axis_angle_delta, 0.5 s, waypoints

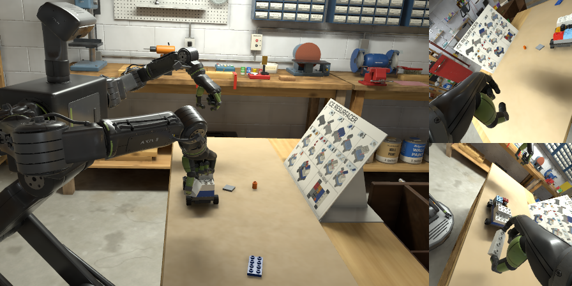R 459 -100 124, 1 0 -100, -3 100 0, 39, tips 15 9 117, 15 82 115, 6 45 63, -10 43 56, -22 42 51. L 359 424 185, 0 0 -100, -97 26 0, 12, tips 17 -28 107, 17 -66 108, 7 -44 74, -10 -40 66, -22 -39 59. Base. Camera 710 -975 563, -21 92 -33, 97 24 5

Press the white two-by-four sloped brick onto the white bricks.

right position: -0.3 5.3 1.9; rotation: 0.01 0.00 -1.00 31.6; gripper: 2.4; thumb: 0.2 2.4 -0.4; index: 0.3 -2.1 -0.5; middle: 0.0 -0.1 0.0; ring: 0.0 -0.1 0.0; little: 0.0 0.0 0.0
left position: 0.0 0.0 0.0; rotation: 0.51 -0.86 -0.03 0.1; gripper: 1.2; thumb: 0.0 0.0 0.0; index: 0.0 0.0 0.0; middle: 0.0 0.0 0.0; ring: 0.0 0.0 0.0; little: 0.0 0.0 0.0
base: 0.0 0.0 0.0
